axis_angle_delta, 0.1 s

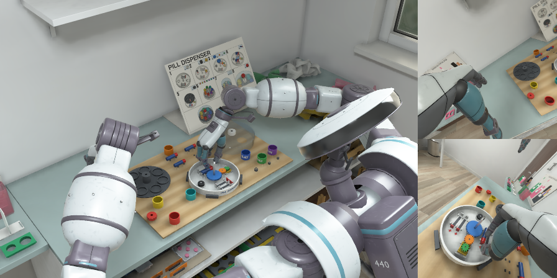R 721 -70 52, 0 1 -100, 3 100 1, 10, tips 22 36 153, 24 78 154, 8 54 93. L 612 383 289, 0 0 -100, -100 0 0, 119, tips 22 14 152, 30 -130 154, 6 -130 154. Base. Camera -297 808 1147, 61 -52 -59, -65 -76 0

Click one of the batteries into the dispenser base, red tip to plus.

right position: 0.1 -0.2 -1.5; rotation: -0.98 0.12 -0.17 0.7; gripper: 1.3; thumb: 0.0 0.0 0.0; index: -0.1 0.5 0.1; middle: 0.0 0.0 0.0
left position: 0.2 0.0 -0.1; rotation: 0.08 1.00 0.03 0.1
base: 0.0 0.0 0.0
